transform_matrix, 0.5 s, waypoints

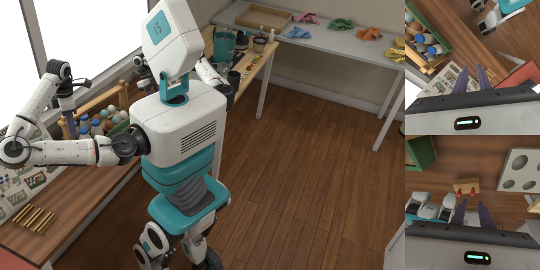R 470 -248 105, -49 -10 -87, 20 -98 0, 34. L 310 290 323, 0 0 -100, -96 28 0, 26. Base. Camera -727 678 1184, 53 -56 -64, -69 -73 6
right matrix: 0.849 0.202 -0.488 0.470 0.176 -0.979 -0.099 -0.248 -0.498 -0.002 -0.867 0.105; gripper: 0.034
left matrix: -0.276 -0.961 0.004 0.310 -0.961 0.276 0.000 0.290 -0.001 -0.004 -1.000 0.323; gripper: 0.026
base: 0.000 0.000 0.000

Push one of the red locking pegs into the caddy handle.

right matrix: 0.846 0.213 -0.489 0.477 0.182 -0.977 -0.110 -0.243 -0.501 0.004 -0.865 0.066
